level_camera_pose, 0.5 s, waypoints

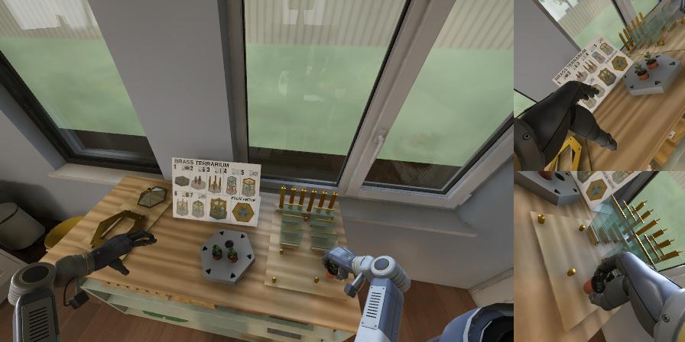R 280 739 294, 0 100 1, -50 -1 86, 31, tips 15 22 124, 23 69 125, 6 69 125, -10 41 58, -22 40 52. L -389 628 295, 19 94 28, -54 34 -77, 96, tips 15 12 123, 21 -106 124, 4 -106 125, -13 -107 122, -28 -104 102. Base. Camera 802, 0 65 76, 100 0 0
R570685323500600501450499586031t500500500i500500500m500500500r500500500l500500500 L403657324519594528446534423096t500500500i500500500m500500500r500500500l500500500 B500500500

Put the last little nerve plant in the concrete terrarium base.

R553673328500600500442500581017t501515496i499492498m500492497r500502498l500500499
